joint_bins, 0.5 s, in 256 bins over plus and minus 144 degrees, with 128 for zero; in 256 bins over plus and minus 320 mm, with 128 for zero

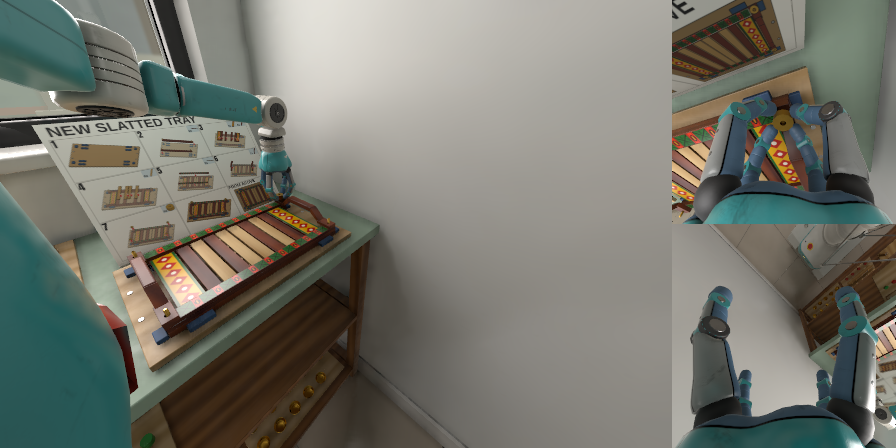R joints 93 30 -51 85 94 -113 -14, 444 -61 394, 0 0 -100, 0 100 0, 126, tips 0 -73 123, 72 0 123, 0 72 123, -72 0 123. L joints 39 64 -43 58 -104 78 24, 477 578 61, 1 2 -100, 90 44 1, 24, tips 0 18 121, 20 0 123, 0 -19 122, -18 0 123. Torso joints 534. Base. Head 42 32. Camera 143 60 330, 63 57 -53, 67 -74 0

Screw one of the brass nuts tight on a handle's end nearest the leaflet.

128 128 128 128 128 128 128 255 128 128 128 128 128 128 128 128 128 128 128 128 128 127 130 127 126 130 182 59 128 130 128 128 128 128 128 127 128 127 128 128 128 128 128 128 128 128
